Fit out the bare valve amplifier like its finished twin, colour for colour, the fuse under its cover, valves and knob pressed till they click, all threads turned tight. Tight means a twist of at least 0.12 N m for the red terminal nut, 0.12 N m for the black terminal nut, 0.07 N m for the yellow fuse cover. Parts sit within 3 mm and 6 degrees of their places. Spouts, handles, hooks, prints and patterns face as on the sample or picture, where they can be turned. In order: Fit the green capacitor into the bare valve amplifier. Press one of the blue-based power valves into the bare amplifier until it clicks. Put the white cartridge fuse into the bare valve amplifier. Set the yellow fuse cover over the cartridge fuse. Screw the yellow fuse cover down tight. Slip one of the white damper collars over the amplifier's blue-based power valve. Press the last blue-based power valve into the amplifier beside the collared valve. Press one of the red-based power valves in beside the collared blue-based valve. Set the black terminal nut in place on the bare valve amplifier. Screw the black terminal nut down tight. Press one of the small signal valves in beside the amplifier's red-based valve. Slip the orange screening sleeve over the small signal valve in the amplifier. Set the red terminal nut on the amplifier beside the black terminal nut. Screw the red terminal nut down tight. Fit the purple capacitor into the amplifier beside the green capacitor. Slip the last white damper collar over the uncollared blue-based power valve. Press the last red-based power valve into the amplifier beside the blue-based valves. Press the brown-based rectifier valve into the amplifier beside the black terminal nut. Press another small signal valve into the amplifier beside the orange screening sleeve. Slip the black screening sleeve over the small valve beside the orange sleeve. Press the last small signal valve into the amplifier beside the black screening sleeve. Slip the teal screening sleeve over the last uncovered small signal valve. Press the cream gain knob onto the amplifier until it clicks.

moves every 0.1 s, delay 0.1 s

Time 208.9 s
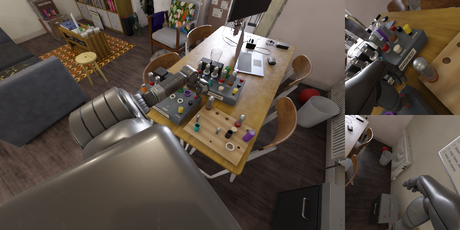C554 R641531254500600500586500551096t515488623i521606624m504606625r487607622l472604602e601523178 L538657397500600500417500444028t520473623i523429625m506429625r490460566l479460559e455611337 E558554

L492500517t493504501
L493499515t492500500
L492499509t493496500
L494499493t496495500
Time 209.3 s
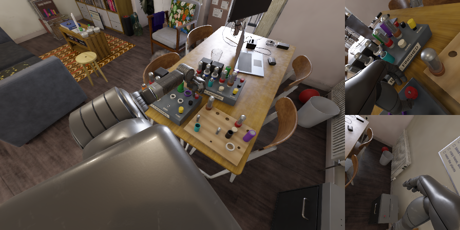C554 R642531255500600500586500551096t515488623i521606624m504606625r487607622l472604602e601523178 L534657402500600500417500444038t516483625i523429625m506429625r490460566l479460559e454609339 E558554

L499500479500498500500t500497500
L501499480500483500500t502498499
L501499489500466500500e512523478
L501498498500455500500
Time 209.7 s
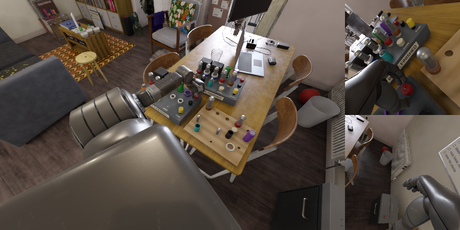C554 R642531255500600500586500551096t515488623i521606624m504606625r487607622l472604602e601523177 L533658397500600500422500438033t513478625i523429625m506429625r490460566l479460559e451611335 E558554

L501499500500452500500t501500500
L500498500501452501500
L500499499500451501500
L500498500500451501500
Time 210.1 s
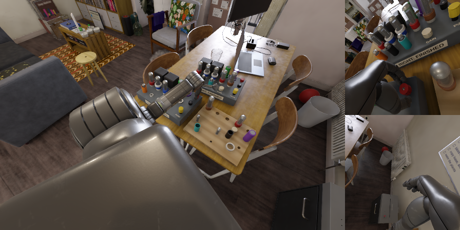C554 R642531255500600500586500551096t515488623i521606624m504606625r487607622l472604602e601523178 L533657397500600499474500403033t515477624i523429625m506429625r490460566l479460559e463620326 E558554

L500498500500453501500
L500498499501469501500
L500499498501487501500
L499499499
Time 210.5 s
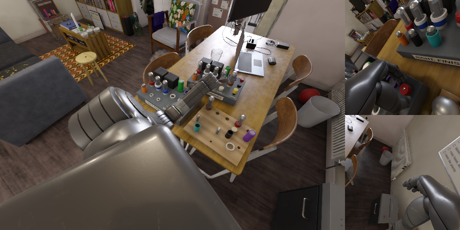C554 R642531255500600500586500551096t515488623i521606624m504606625r487607622l472604602e601523178 L533657397500600500533500406033t515477624i523429625m506429625r490460566l479460559e480622322 E558554

Lt500499500i500501500m500502500
Lt500493500i500507500m500507500
Lt500494500i500506500m500505500
Lt500493499i500503499m500503499r500500499
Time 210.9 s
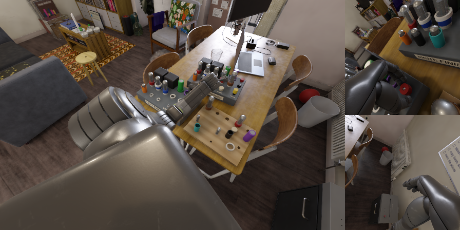C554 R641530254500600500586500551096t515488623i521606624m504606625r487607622l472604602e601523177 L533657397500600500535500406029t515475624i523431625m506432625r490460566l479460559e482622322 E558554

Lt501483495i499507498m500507497r500500497l500500498
Lt503473490i499512496m500512495
Lt503472489i499513496m500513495r500500497l500500497
Lr500500497
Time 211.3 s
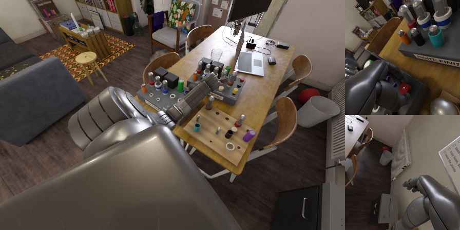C554 R641531255500600500586500551096t515488623i521606624m504606625r487607622l472604602e601523178 L533657396499600500535500406018t515469623i523437624m506437624r490460564l479460558e481622322 E558554

Lt503473489i498512496m499513495r500500497l501499498
Lr500500497l501499498
Lr500500497l500499498
hold
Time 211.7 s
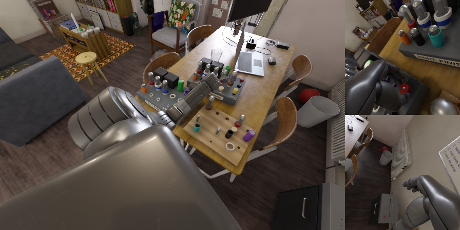C554 R641531255500600500586500551096t515488623i521606624m504606625r487607622l472604602e601523178 L533657396499600500535500406017t515469623i524437624m506437624r490460560l479459555e481622322 E558554

L499499500500508500500r500499498l500500498
L499499500500526500500
L499499500499542499500r499499498l500499498e455500508
L499499500499549499500
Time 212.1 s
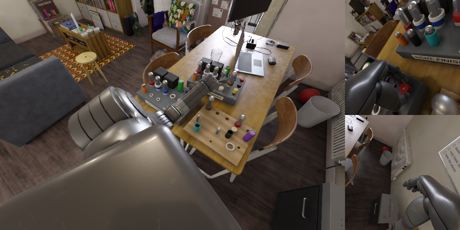C554 R641531255500600500586500551096t515488623i521606624m504606625r487607622l472604602e601523178 L533657397499600500521500402016t515469623i524438624m505437624r491459558l479459552e477622323 E558554

L499499500500550499500
L499499500500550499500r500498499
L500499500500550500500
L500499500500550500500
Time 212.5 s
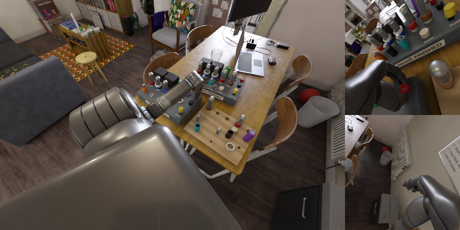C554 R642530255500600500586500551096t515488623i521606624m504606625r487607622l472604602e601523178 L533657397500600500455500411016t515469623i524437624m505437624r490458556l478458551e459619329 E558554

L500499499500550499500
L500499499499549499500
L500499499499550499500
L501499498499550499500t496473489i498514495m501510495
